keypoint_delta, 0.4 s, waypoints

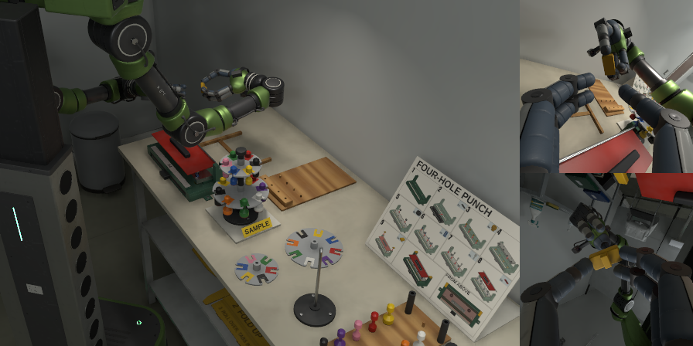R -156 987 1855, -96 26 6, 7 45 -89, 26, tips 0 -24 145, 12 23 147, -12 15 145. L -244 1006 1866, 99 -3 -13, -13 -52 -85, 27, tips 0 23 145, 12 -21 146, -12 -22 147. Base. Camera 2038, 1 58 81, 100 -2 0

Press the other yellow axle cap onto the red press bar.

R471499506498484489494474517t500505499i500491497m500500500 L504493500499472518500480501t500500500i500500500m500500500 B500500500
